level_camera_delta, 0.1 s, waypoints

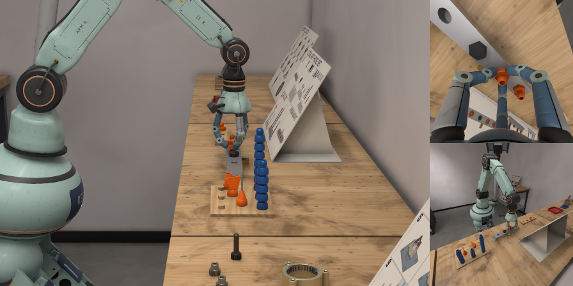R 51 497 1891, -1 100 0, -33 0 94, 23, tips 0 -17 145, 18 9 146, -17 12 146. Base. Camera 1410, 0 25 97, 100 0 0

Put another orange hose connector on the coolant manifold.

R500500500500582501485t500512495i476494488m519486488 B500500500
